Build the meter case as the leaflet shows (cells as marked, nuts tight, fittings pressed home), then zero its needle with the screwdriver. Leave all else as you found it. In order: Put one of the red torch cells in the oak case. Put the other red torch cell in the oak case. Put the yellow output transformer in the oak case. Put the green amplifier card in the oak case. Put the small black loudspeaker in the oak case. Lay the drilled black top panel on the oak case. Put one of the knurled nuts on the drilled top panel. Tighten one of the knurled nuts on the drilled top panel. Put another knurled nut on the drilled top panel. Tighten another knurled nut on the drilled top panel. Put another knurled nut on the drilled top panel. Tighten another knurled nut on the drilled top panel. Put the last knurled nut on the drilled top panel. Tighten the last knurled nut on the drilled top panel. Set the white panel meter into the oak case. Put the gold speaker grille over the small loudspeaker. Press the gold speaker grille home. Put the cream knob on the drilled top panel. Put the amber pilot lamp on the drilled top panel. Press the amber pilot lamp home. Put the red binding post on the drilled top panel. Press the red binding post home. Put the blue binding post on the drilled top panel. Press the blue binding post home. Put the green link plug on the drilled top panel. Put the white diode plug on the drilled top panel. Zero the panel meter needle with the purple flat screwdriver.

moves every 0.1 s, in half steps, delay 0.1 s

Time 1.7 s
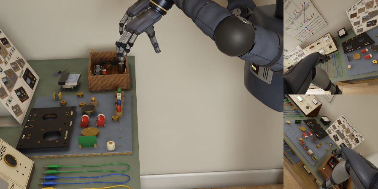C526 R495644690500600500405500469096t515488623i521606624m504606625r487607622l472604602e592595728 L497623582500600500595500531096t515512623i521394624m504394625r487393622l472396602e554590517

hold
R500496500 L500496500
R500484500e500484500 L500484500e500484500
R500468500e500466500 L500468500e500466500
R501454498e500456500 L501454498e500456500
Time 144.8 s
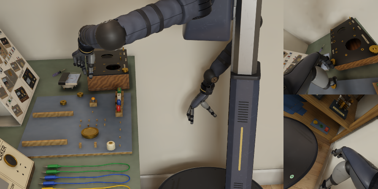C526 R569779758533594496407533513096t515488623i521606624m504606625r487607622l472604602e622661765 L444683687500600500537500407027t515476624i523438623m505428626r490460565l479461559e476612592

L496502535i501487503
L512502537i501484504
L531502532i502482504
L542502525i503486502
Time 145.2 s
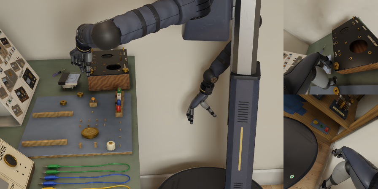C526 R569779758533594496407534513096t515488623i521606624m504606625r487607622l472604602e622661765 L444684694500600500538500407033t515476624i523426626m506430625r490460565l479461559e473614597

L535500514i502497500
L529500512i500505499e496498505
L529500502i499508499
L529500492i499507499m500503499
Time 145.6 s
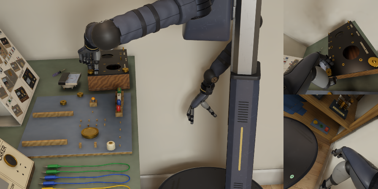C526 R569779758533594496407534513096t515488623i521606624m504606625r487607622l472604602e622661765 L450684696500600500537500407033t515476624i524427626m507428626r490460565l479461559e472614597

L522500482
R500500500 L514500473m500503500
L501500470
L488500473
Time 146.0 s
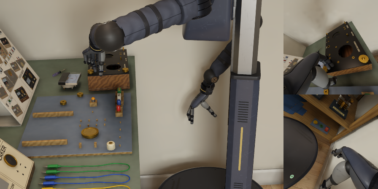C526 R569779758533594496407533513096t515488623i521606624m504606625r487607622l472604602e622661765 L454684691500600500537500407031t515476624i523430625m507430626r490460565l479461559e476614592

R500500500 L476500482
L465500486m498501499
L460502486m498497500
L463504486m498494502
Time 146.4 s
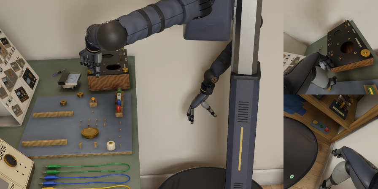C526 R569779758533594496407533513096t515488623i521606624m504606625r487607622l472604602e622661765 L449683688499600501537501407028t515476624i524431625m506435623r490460565l479461559e477612591

L465506496m499493502
L467504507m500497501
L474502520i500494501m501499500
L484502530i501491502m501501500
